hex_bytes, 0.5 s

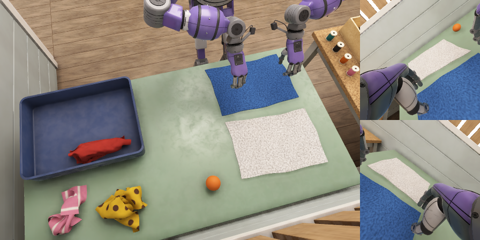R 245 888 545, 0 100 0, 25 0 -97, 44, tips 15 17 124, 21 76 125, 4 77 125, -13 76 122. L 459 888 601, 0 100 0, -25 0 97, 44, tips 15 -17 125, 21 -76 125, 4 -77 125, -12 -76 122. Base. Camera 1040, 1 93 37, 100 -1 0

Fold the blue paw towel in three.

659A7495F7FE801660AFE80688F7ED8007A77F97FC7A87FC8007BF800BA6A799658037FF9B6B368047607F17FF8637F08008537F980084F801800800800
